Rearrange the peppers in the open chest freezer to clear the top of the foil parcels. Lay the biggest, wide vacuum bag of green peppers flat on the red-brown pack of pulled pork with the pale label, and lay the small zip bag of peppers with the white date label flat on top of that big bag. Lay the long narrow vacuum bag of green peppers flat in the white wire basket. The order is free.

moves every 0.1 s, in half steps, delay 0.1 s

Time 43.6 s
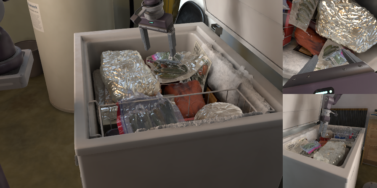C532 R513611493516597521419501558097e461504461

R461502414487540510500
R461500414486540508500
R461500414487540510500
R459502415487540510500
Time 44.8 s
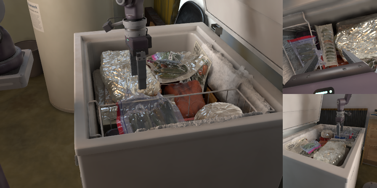C532 R494618451503599490480510597097e456500463

R498512497
hold
hold
hold
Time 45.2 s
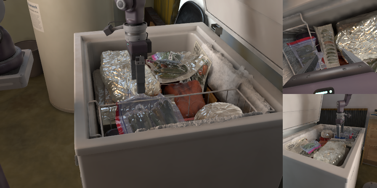C532 R494620451502599490482510598097e457501463

hold
hold
hold
hold
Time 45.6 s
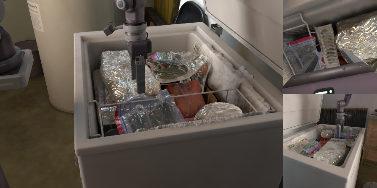C532 R494620451502599490482510598097e457501463

hold
hold
hold
hold
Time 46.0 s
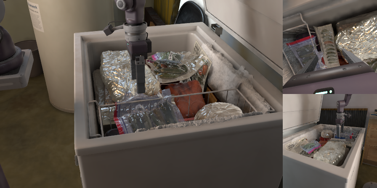C532 R494620451502599490482510598097e457501463

hold
hold
hold
hold
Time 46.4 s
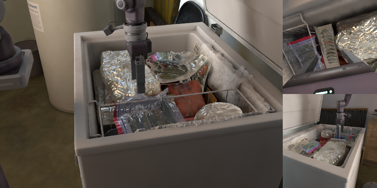C532 R494620451502599490482510598097e457501463

hold
hold
hold
hold
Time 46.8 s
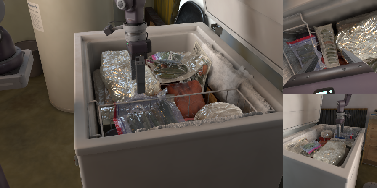C532 R494620451502599490482510598097e457501463

hold
hold
hold
hold
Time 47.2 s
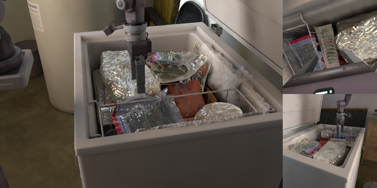C532 R494620451502599490482510598097e457501463

hold
hold
hold
hold
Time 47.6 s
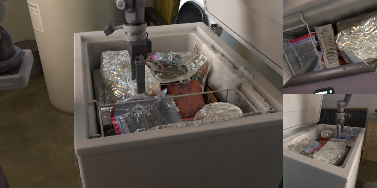C532 R494620451502599490482510598097e457501463

hold
hold
hold
hold
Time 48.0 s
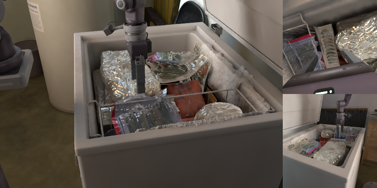C532 R494620451502599490482510598097e457501463

hold
hold
hold
hold
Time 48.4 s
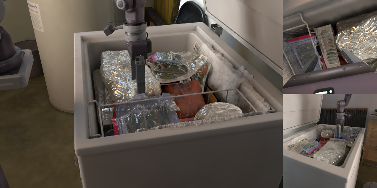C532 R494620451502599490482510598097e457501463

hold
hold
hold
hold
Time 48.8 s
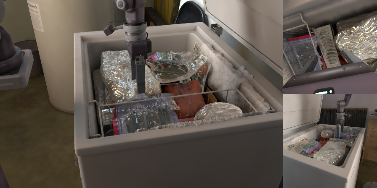C532 R494620451502599490482510598097e457501463

hold
hold
hold
hold
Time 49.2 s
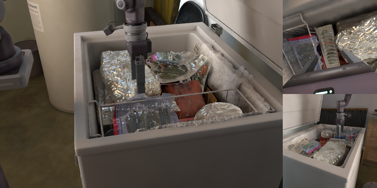C532 R494620451502599490482510598097e457501463

hold
hold
hold
hold
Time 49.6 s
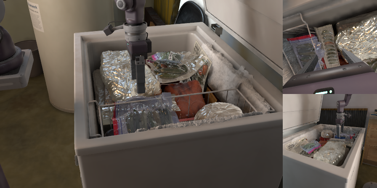C532 R494620451502599490482510598097e457501463

hold
hold
hold
hold
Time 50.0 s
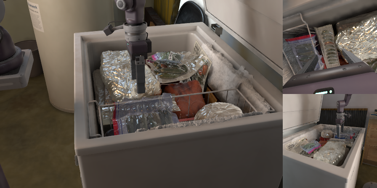C532 R494620451502599490482510598097e457501463

hold
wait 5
R500500500500500500465
hold
hold
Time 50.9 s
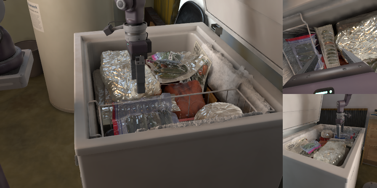C532 R494620451502599490482510598097e457501463

hold
hold
hold
hold
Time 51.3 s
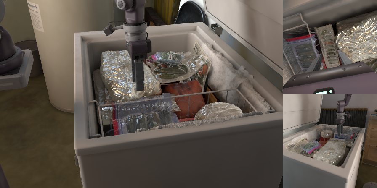C532 R494620451502599490482510598062e457501463

R502510499
R501524497
R501544494
R503560493
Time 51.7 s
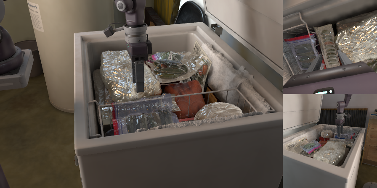C532 R494623450502599490482510598062e459504463

R505572492
R503576493
R504570491e546548479
R503558493e539542479
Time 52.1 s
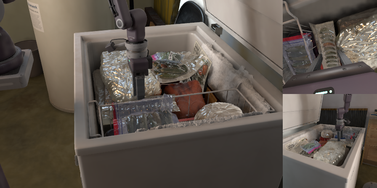C532 R494637449502599490482511598059e468514461

R501550494e525540492
R501546497e512544504
R501534497e504534510
Re502524508
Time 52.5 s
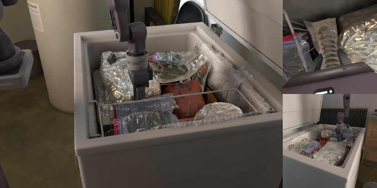C532 R495644448502599490482510598058e470518460

hold
hold
hold
hold
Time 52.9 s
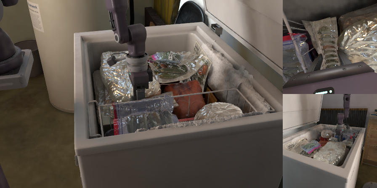C532 R495644448502599490482510598059e470518460

R502510499500500500490
R502506499500500500490
R502506499500500500490
hold
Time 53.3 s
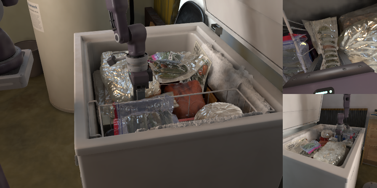C532 R494644448502599489482511598056e470518460

R503508498500500500490
R503506498500500500490
R503506498500500500490
hold
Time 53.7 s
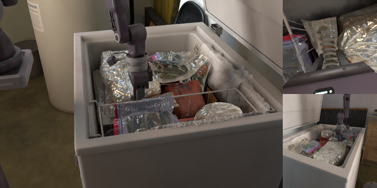C532 R494644448502599490481510598047e470518460

R502506496500502500490
R502506496500502500490
R502506499500500500490
R502504499500500500490
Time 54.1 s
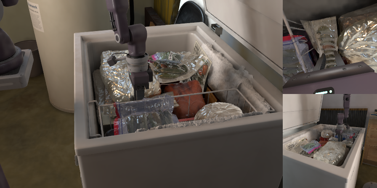C532 R495644448502599490482510598030e471518460

R502490499500500500490
R501474502500500500490
R501452509
R498432520
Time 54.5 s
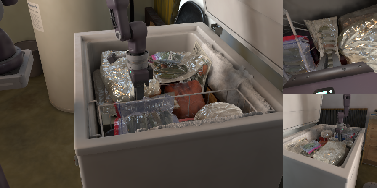C532 R495639449502600490482510598018e469514460

R496434524
R495462515
hold
hold
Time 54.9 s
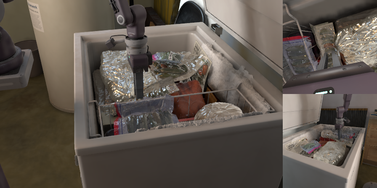C532 R494631452502599490482510598017e463509463

R500500500
hold
R500500500500500500503
R500498500
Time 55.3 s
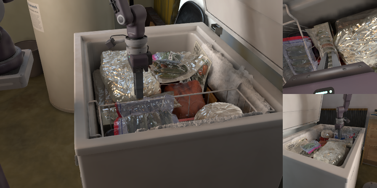C532 R494631452502599490482510598016e463509463

R497488507
R498476515
R494458529
R495440534
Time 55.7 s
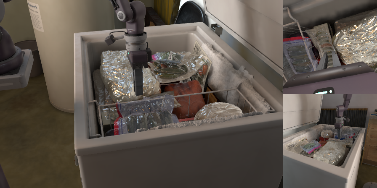C532 R494626455502600490482510598019e458506465

R496416524
R501398502
R509398469497500499500
R517414440496500500500
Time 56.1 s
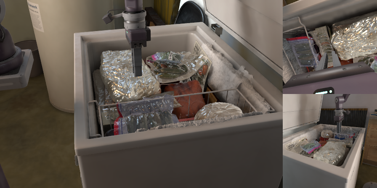C532 R494608456503599490482510598019e449496465

R524448413493500500500e515464460
R529480391491500501500
R530500381490500499500
R532508380490500499500
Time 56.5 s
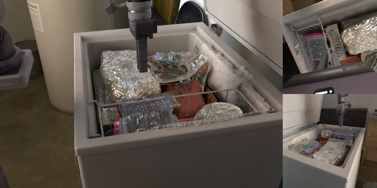C532 R498602439503599486482514597019e452490459

R530524385490500499500
R528544396490500499500e567522449
R519570427e570534453
R511586460
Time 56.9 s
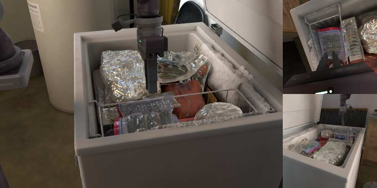C532 R504610417503598480482520596019e467494447

R502580485
R500564496
R500546500499500498500
R501534502
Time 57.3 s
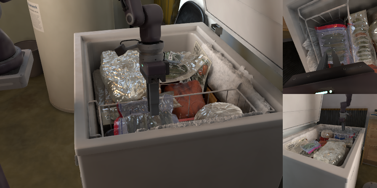C532 R505623415503598480482521596019e475502442

R500518500
hold
hold
R501500502
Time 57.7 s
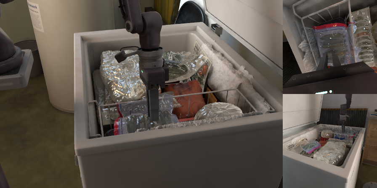C532 R505625415504598479482521596019e477503441

hold
hold
hold
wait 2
R500500500500500500540
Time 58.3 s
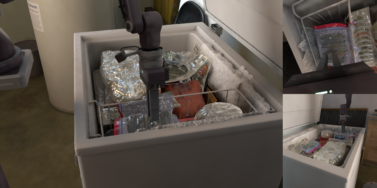C532 R505626415504598479482521596019e477503441

R500500500500500500540
R500500500500500500540
R500500500500500500536
hold
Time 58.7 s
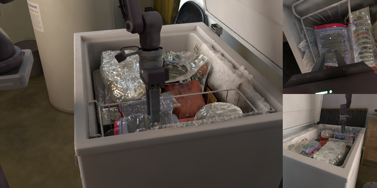C532 R505626415504598479482521596050e477503441

hold
hold
R501490502
R500478504
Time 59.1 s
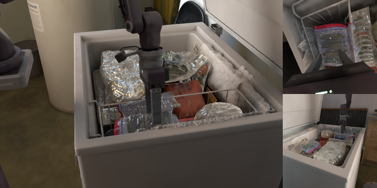C532 R505625415504598479482521596065e476503442

R499458510
R495440515
R493424530e440460544
R490418548
